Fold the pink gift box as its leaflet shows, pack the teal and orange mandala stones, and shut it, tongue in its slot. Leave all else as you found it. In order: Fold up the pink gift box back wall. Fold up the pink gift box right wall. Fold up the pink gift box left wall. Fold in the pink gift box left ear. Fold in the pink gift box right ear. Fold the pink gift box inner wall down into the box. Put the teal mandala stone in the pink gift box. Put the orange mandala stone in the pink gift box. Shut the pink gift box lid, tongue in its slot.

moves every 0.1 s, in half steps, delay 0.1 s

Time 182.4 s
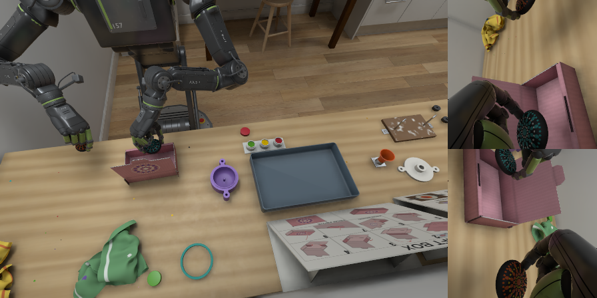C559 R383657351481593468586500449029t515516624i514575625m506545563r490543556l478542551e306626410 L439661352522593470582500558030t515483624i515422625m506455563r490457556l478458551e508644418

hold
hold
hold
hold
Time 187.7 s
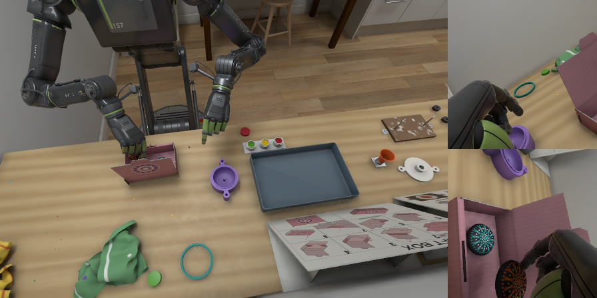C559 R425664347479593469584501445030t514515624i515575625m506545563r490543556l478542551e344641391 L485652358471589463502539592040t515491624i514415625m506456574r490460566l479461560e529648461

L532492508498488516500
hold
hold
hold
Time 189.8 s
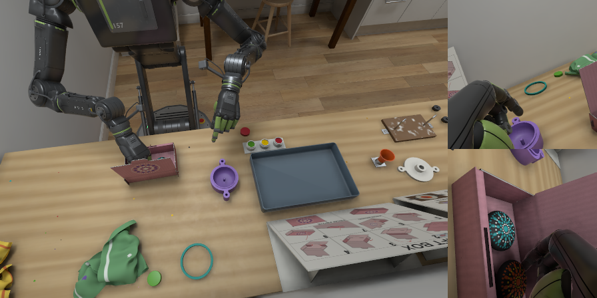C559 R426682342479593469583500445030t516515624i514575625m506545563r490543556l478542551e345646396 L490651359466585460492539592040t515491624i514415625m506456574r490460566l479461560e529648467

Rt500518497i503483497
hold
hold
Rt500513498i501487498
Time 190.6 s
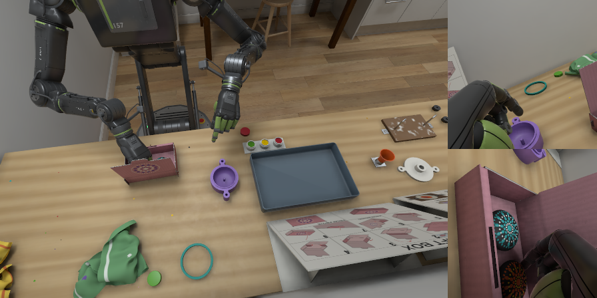C559 R426683342479593469583500445032t515514624i515577626m506545563r490543556l478542551e345647396 L490651359466585460492539592040t515491624i514415625m506456574r490460566l479461560e529648467

Rt500494500i500507500m500499505r500499502l500498504
Rt500497500i500505500m500498507r500498506l500499503
Rt501500500i500502500m500499509r500499504l501498506
R497494503t500501500m500500506l501500503
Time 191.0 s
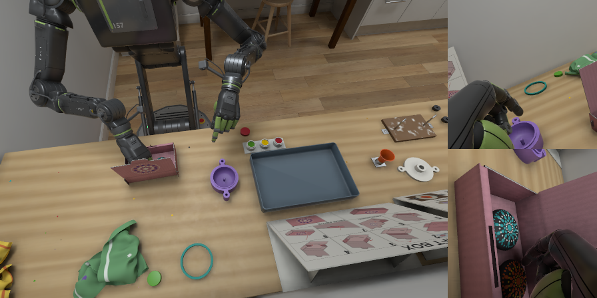C559 R426683342479593469583500445039t515509624i515583626m506543568r490541560l478541554e345647396 L490651359466585460492539592040t515491624i514415625m506456574r490460566l479461560e529648467

R498480504t500501500m500501504r500500502l500500503
R498462507l500500502
R495448513r500500502e493482484
R494438517m500500501r500500502
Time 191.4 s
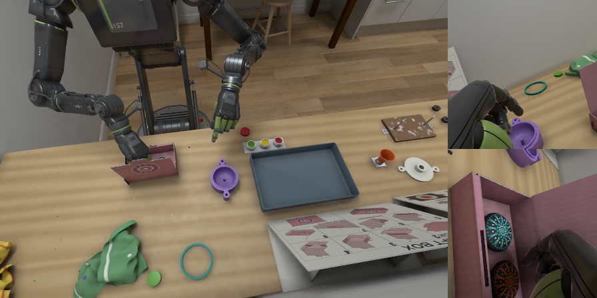C559 R426678343479593469583500445039t515510624i515583626m506544573r490541562l478540558e345646396 L490651359466585460492539592040t515491624i514415625m506456574r490460566l479461560e529648467

R495430521502504496500r500500502l500500501
R498424521503512489500r500500502
R501436516503520483500
R504450510505524479500r500499501l501499501
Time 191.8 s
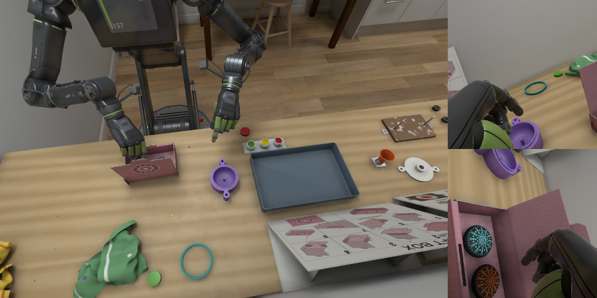C559 R425663347483594471580496440039t515510624i515583626m506544574r490541565l478540559e344642393 L490651359466585460492540592040t515491624i514415625m506456574r490460566l479461560e529648467

R505462506508528476500r500499501
R507466504506528475500
R506470503505528476500
R506470503505528476500
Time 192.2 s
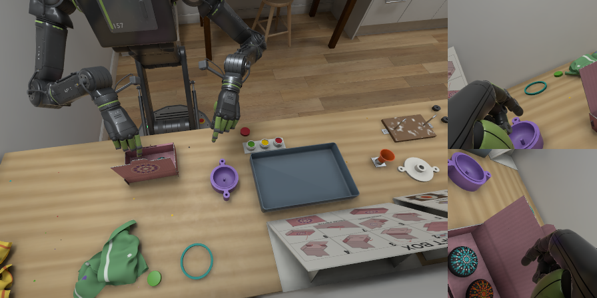C559 R428655348495597477564486425039t515510624i515583626m506544574r490540566l479539560e347644393 L490651359466585460492539592040t515491624i514415625m506456574r490460566l479461560e529648467

R507470502505528476500
R506470503506528475500
R506472503505528476500
R506470503505528476500
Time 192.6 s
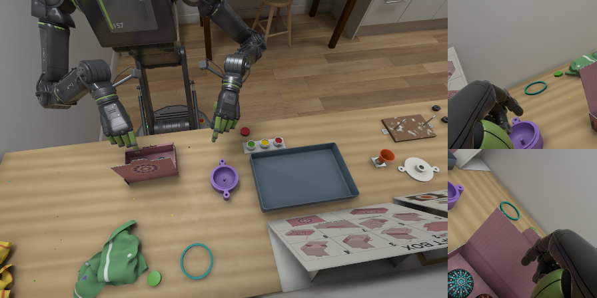C559 R429650348506598481546481414039t515510624i515583626m506544574r490540566l479539560e351647395 L490651359466585460492539592040t515491624i514415625m506456574r490460566l479461560e529648467

R506472503505528476500
R507472504505528476500
R505472506505528476500e520502501
R504472504505526476500e505490490
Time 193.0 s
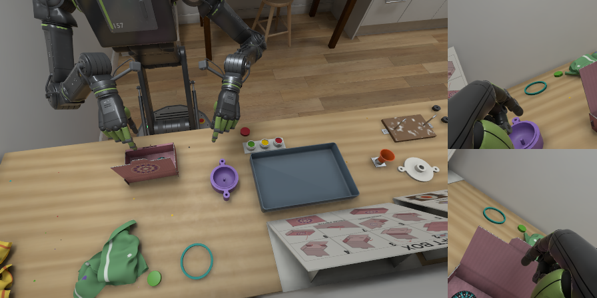C559 R432643349522596482520478405039t515510624i515583626m506544574r490540566l479539560e357650396 L490651359466585460492539592040t515491624i514415625m506456574r490460566l479461560e529648467

R503482503502516484500e499488490
R499492501
hold
hold
R502498484499500499500t500506500i500494500
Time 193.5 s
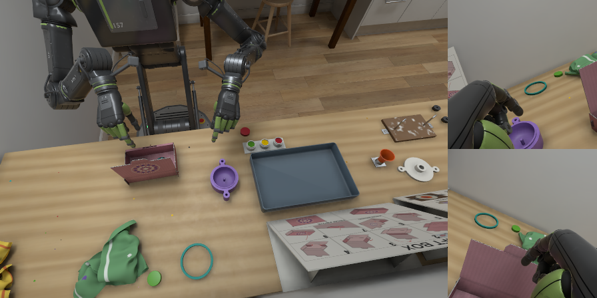C559 R433640349529594481509478403039t515510624i515583626m506544574r490540566l479539560e358648395 L490651359466585460492540592040t515491624i514415625m506456574r490460566l479461560e529648467

R505496465497502494500t500512500i500488500
R507494455496502493500i500488500
R507494455493502493500t500510500i500494500
R507494458493504493500t500502500i500494500
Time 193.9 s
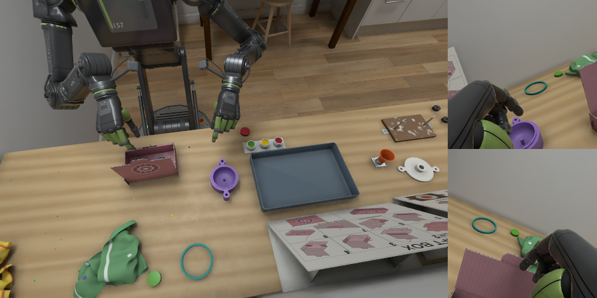C559 R435640342531593480507476403024t515519624i515573626m506544574r490540566l479539560e358647394 L490651359466585460492539592040t515491624i514415625m506456574r490460566l479461560e529648467

R507496461496504493500t500502500
R505498465496502493500t500503500
R502504470495502494500t500507499i501493498m500500499l500500499
R501510480494502497500t500503500i500499500m500500501l500501500
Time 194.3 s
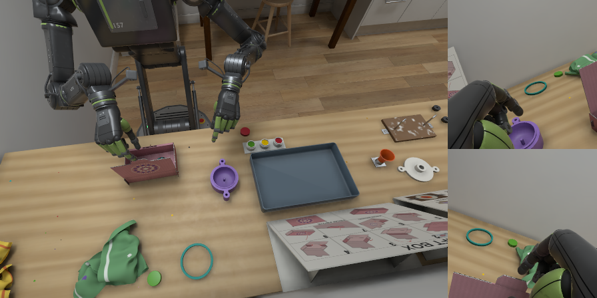C559 R437640333535590476504473404017t515523624i515568626m506544574r490540566l479539560e360646393 L490651359466585460492540592040t515491624i514415625m506456574r490460566l479461560e529648467

R500516489494500497500m500500501l500501500
R499518496496500498500m500500501l500500501
R499518499496500498500
hold
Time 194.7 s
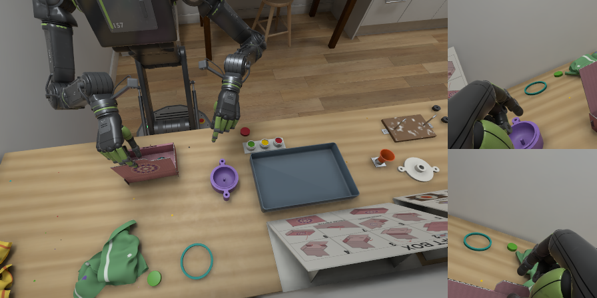C559 R437643330537589473503470405014t515527624i515567626m506543575r490540566l479540559e359648395 L490651359466585460492539592040t515491624i514415625m506456574r490460566l479461560e529648467

hold
hold
R496498501
Rt500506500i500494500
hold
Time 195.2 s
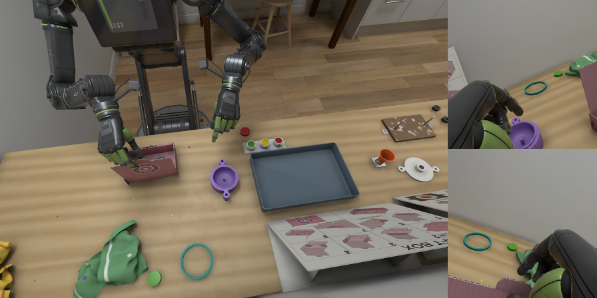C559 R437644329537588472503468405014t515526624i515567626m506543575r490540566l479539560e359649396 L490651359466585460492539592040t515491624i514415625m506456574r490460566l479461560e529648467

Ri501493500
Rt500505500i501493500
Rt500504500i501493500
Rt500505500i501493500
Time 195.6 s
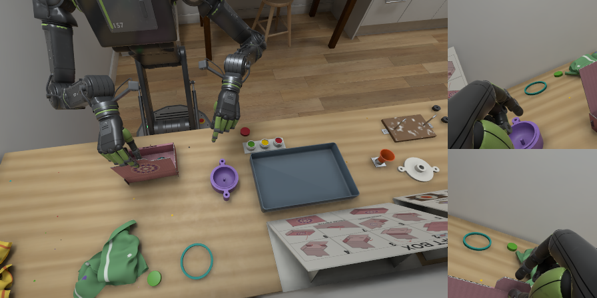C559 R437645329537588472503468405004t515533625i516559626m506543575r490540566l479539560e358649396 L490651359466585460492539592040t515491624i514415625m506456574r490460566l479461560e529648467

Rt500505500i501493499
Rt500505500
Rt500504499i500495499l500500499
Rt501512496i502488496m500500497r500500498l500500498
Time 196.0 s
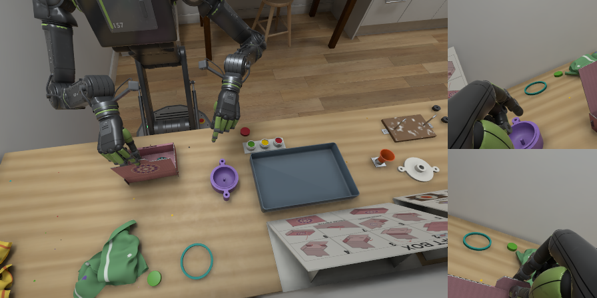C559 R437645329537588472503469405000t515537625i517553626m506543575r490540566l479539560e358649396 L490651359466585460492539592040t515491624i514415625m506456574r490460566l479461560e529648467

Rt502519492i504480491r500500497l501500497
Rt503522490i504480490m500500497r500500497
Rt503523490i504479490m500500497r500500497l501501497
R499498501497500500500m500500497r500500497
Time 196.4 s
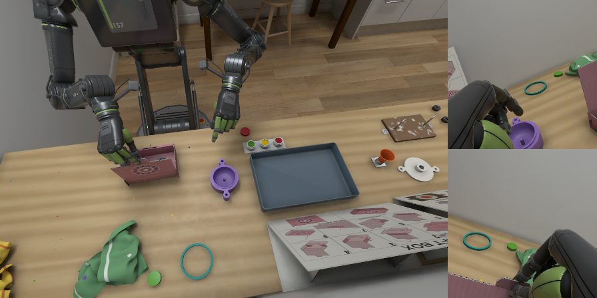C559 R437645329537588472503469405000t515539624i517550625m506544572r490540563l479539557e358649396 L490651359466585460492539592040t515491624i514415625m506456574r490460566l479461560e529648467

R498500507483502497500t502522491m500500497r500500497l500500498
R495502513469502493500m500500497r500500497l500500498e474524530
R494504517463500493500
R494506517463500493500t503522491m500500497r500501497l500501498
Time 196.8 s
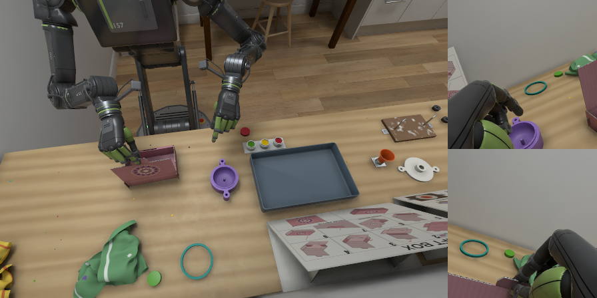C559 R437645330539584462501458409000t515539624i517550625m506544568r490540560l479540555e356652399 L490651359466585460492539592040t515491624i514415625m506456574r490460566l479461560e529648467

R495506515463500493500
R495508513462500492500m500500497l500501498
R495510513462500492500
R495510510463500493500m500501498r499501499l500501499
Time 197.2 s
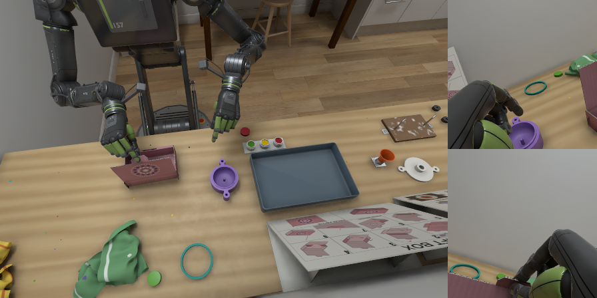C559 R437645332543568441498435424000t515540624i517550625m506544565r490541557l479541552e351658409 L490651359466585460492539592040t515491624i514415625m506456574r490460566l479461560e529648467

R495512510463500493500e499528551
R496514507462500492500e506526553
R496516507462500492500t503520492r500502499
R496516507466500493500
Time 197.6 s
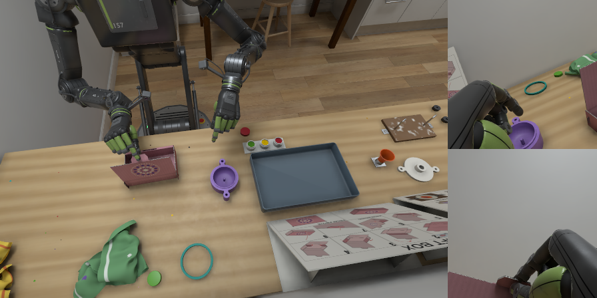C559 R436646334547547425494417445000t515540624i517551625m506545563r490542556l478542551e351664420 L490651359466585460492540592040t515491624i514415625m506456574r490460566l479461560e529648467

R498514504480500497500
hold
hold
hold
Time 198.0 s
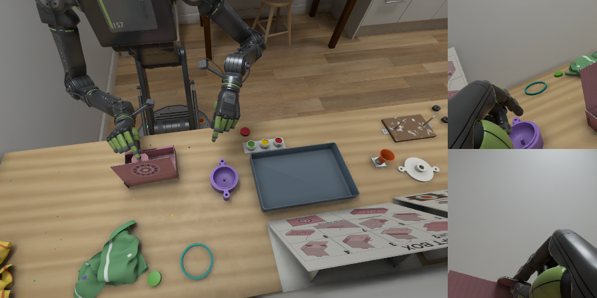C559 R436647335548532418492409459000t515541624i517551626m506545563r490543556l478542551e353667425 L490651359466585460492540591040t515491624i514415625m506456574r490460566l479461560e529648467

R499508501t503517493i504480491
R499512501501498501500t501507498i501492497
R498514504503498503500t500499500i500501500
R500516503t500497500i500502500
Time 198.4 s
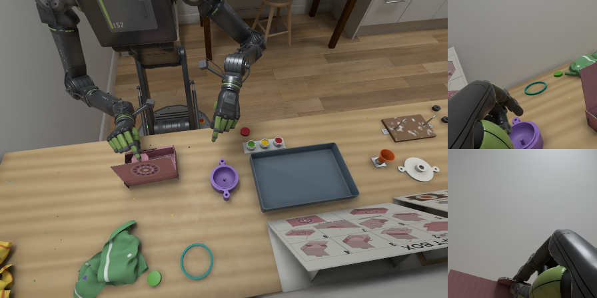C559 R436647335548532419492409459000t515540624i516552626m506545563r490543556l478542551e352667426 L490651359466585460492540591040t515491624i514415625m506456574r490460566l479461560e529648467

R499512501503500503500t501495500i500503500
R499508501503500503500t501492500i500506499m500500502r500498504l501498502
R499506501503500503500t500495500i499505498m500499507l500499503
R499504501503498503500t500498501m500500505r500498507l501498506
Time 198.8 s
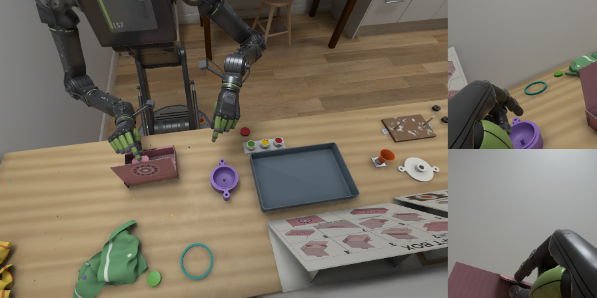C559 R437649335548534419494409458000t515537624i516558627m506545563r490543556l478542551e352667426 L490651359466585460492540592040t515491624i514415625m506456574r490460566l479461560e529648467

R497502503500498506500m500500503
R494504503497496508500t500501500i500498499m500499504r500500504l500500503
R494506503498496510500m500499505r500500502l500500502
R494506503497496511500i500496499m500499504r500500502l500500502
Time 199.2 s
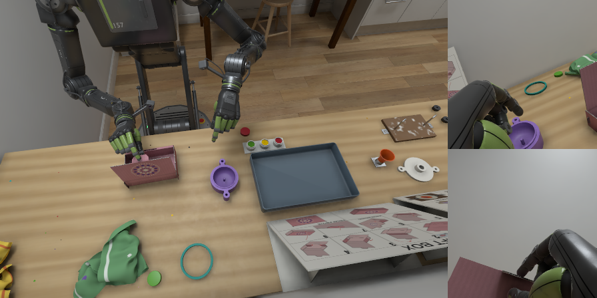C559 R437651336548536420499409458006t515533625i515564625m506544569r490541563l479539557e350666426 L490651359466585460492540591040t515491624i514415625m506456574r490460566l479461560e529648467

R494504503497496511500i500495499m500500502
R496504501498496510500i501494499r500500501
R496504501i501493499m500501501
Ri501492499
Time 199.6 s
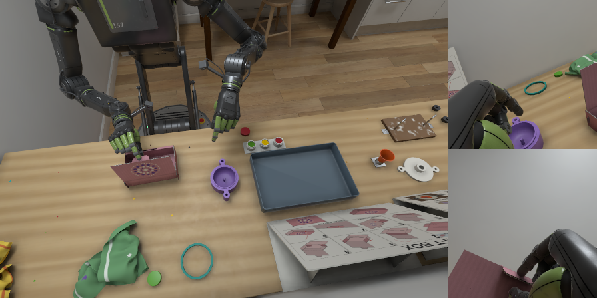C559 R436652337547539421507409460005t515534624i515565625m507543573r490541565l478539559e347665425 L490651359466585460492540591040t515491624i514415625m506456574r490460566l479461560e529648467

Ri501491499
R499502499500500500500i501490498
Ri501489498
hold
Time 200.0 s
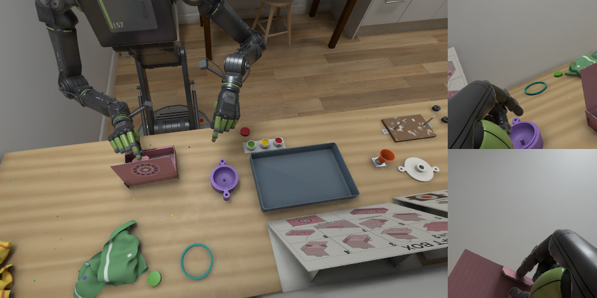C559 R436652337548538421508408461005t515534624i515564626m507544574r490541566l479539559e347665425 L490651359466585460492540591040t515491624i514415625m506456574r490460566l479461560e529648467

Ri501489497
Ri502489497
Ri501491497
R497488497506500500500
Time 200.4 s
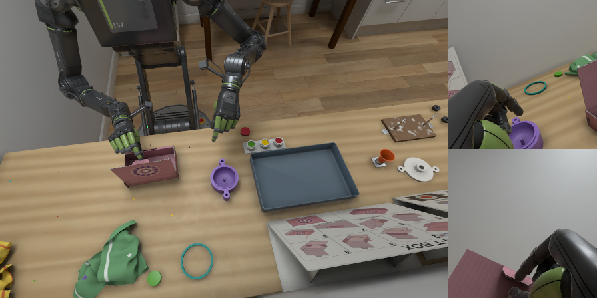C559 R436652337548539421508409460001t515534624i516556624m507544574r490541566l478539559e347665425 L490651359466585460492540591040t515491624i514415625m506456574r490460566l479461560e529648467

R497476497510500502500i500501500
R497464497513500502500i499506502
R499466499516500502500i499507502e494488473
R499468496523500503500
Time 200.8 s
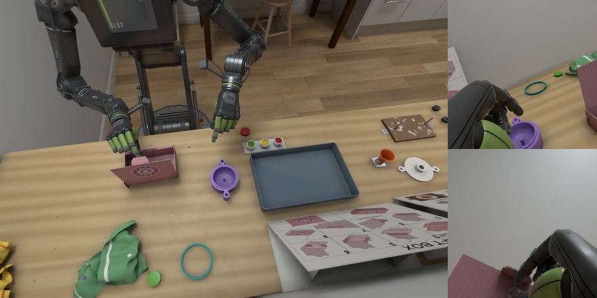C559 R436648336547544424509411455000t515534624i516555624m507544574r490541566l479539559e346664422 L490651359466585460492540592040t515491624i514415625m506456574r490460566l479461560e529648467

R499474496531500507500i499503501
R502476496535500508500
R502480496535500508500i500501500
R500486500524500505500
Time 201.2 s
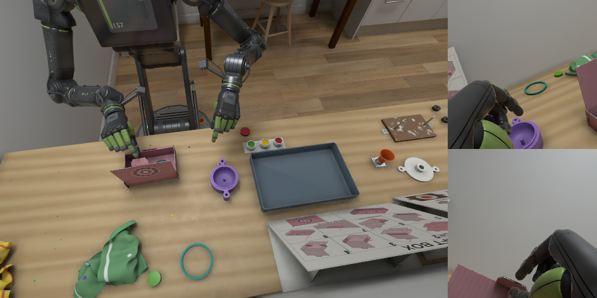C559 R436644335545561434513423438003t515534624i516560626m507544574r490541566l479539559e344658412 L490651359466585460492540592040t515491624i514415625m506456574r490460566l479461560e529648467

R499494501510500502500
hold
hold
R499492496516500502500t500502500i500498500
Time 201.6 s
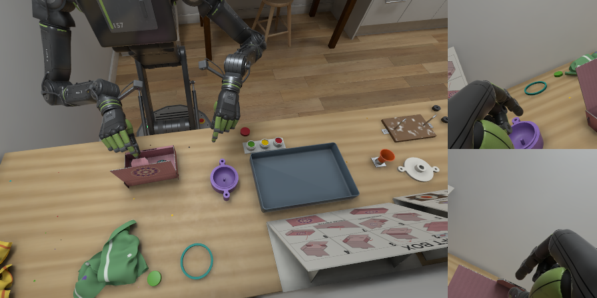C559 R436643335543569441515431430003t515534624i516560625m507544574r490541566l479539559e345655407 L490651359466585460492540592040t515491624i514415625m506456574r490460566l479461560e529648467

R500488489531500504500t501505499i501496499
R500488486537500507500t501500500i499500500
R500492489538500508500t501507498i501493498m500500499r500500499l500500499e516460450
R500490492538500508500t499498501i499502501m499500500r500500501l501500500
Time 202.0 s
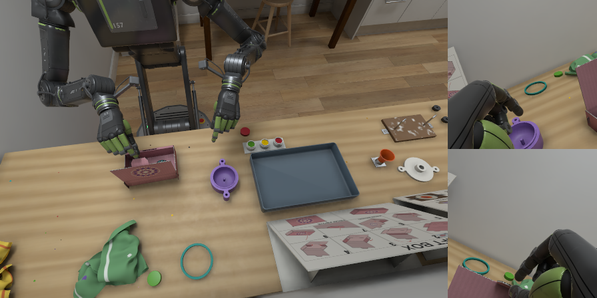C559 R436642334542577452516442420000t515537624i516557625m507544574r490541566l479539559e347651400 L490651359466585460492540592040t515491624i514415625m506456574r490460566l479461560e529648467

R500490492537500507500t500505499i501496499m500500499r500500499l500500499
R500492489537500507500t499497501i499503501m500500501r500500501l500500501
R500492489535500508500
R500492489535500508500
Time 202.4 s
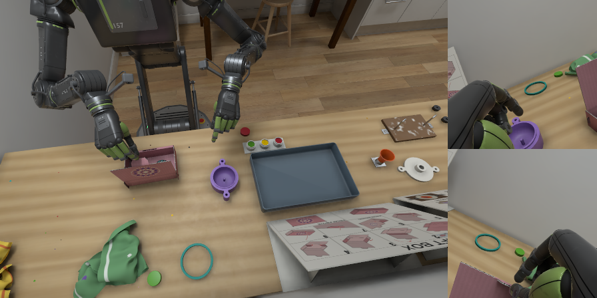C559 R437641332536591478519470406000t515539623i516555624m506544574r490541565l478539559e352643391 L490651359466585460492540592040t515491624i514415625m506456574r490460566l479461560e529648467

R500494489537500507500
R499498490537500507500i500501500
R500500492537500507500e521452469
R500500492537500507500e515444466
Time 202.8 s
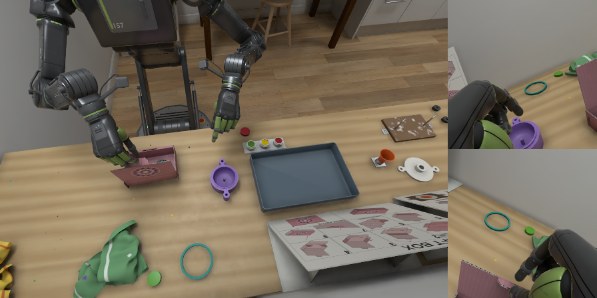C559 R437641330531595504520498402000t515536624i516558625m506544575r490541566l478539560e359635384 L490651359466585460492539592040t515491624i514415625m506456574r490460566l479461560e529648467

R500498492534500507500
R499498496520500503500
hold
R497498503500500500500
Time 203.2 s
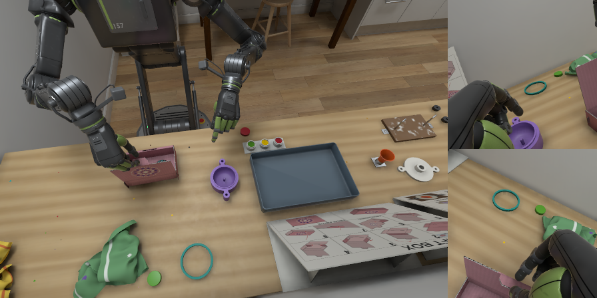C559 R437641329526593525520520404000t515536624i516558625m506544575r490541566l478539560e363626379 L490651359466585460492539592040t515491624i514415625m506456574r490460566l479461560e529648467

hold
R499500501
R500506494500498500500
R502512490
